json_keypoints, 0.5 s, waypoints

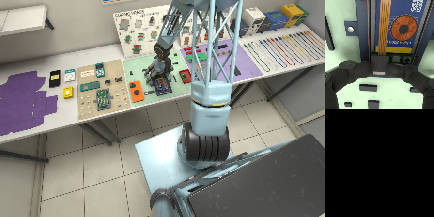R 639 -87 28, 16 -2 -99, 13 99 0, 22, tips 0 -24 158, 30 111 167, 0 21 160, -30 110 168. Base. Camera -2 178 831, 42 -18 -89, -39 -92 0
{"arm": {"points": [619.2, -83.9, 146.5, 636.3, -107.7, 28.2, 641.7, -65.9, 28.1], "thumb": [0.0, -24.1, 157.8], "index": [30.3, 111.2, 167.2], "middle": [0.0, 21.3, 159.9], "ring": [-30.3, 110.3, 168.2]}, "base": [0.0, 0.0, 0.000]}

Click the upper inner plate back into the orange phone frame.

{"arm": {"points": [619.4, -83.6, 145.0, 636.5, -107.8, 26.7, 641.9, -65.2, 26.6], "thumb": [0.0, -25.2, 157.8], "index": [30.3, 110.9, 167.4], "middle": [0.0, 22.4, 160.0], "ring": [-30.3, 110.2, 168.3]}, "base": [-0.2, 0.0, 0.000]}
